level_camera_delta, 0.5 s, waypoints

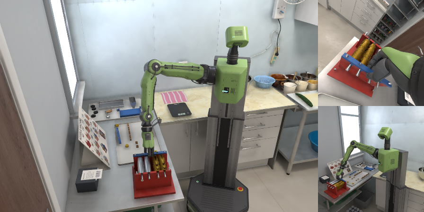R -85 985 1193, -7 99 12, 12 13 -98, 11, tips 15 34 124, 24 60 126, 6 61 125, -10 43 56. Base. Camera 1973, -2 49 87, 100 3 0

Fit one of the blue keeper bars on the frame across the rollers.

R500504499502500501489t502509497i499495499m499495498r500500500 B500500500
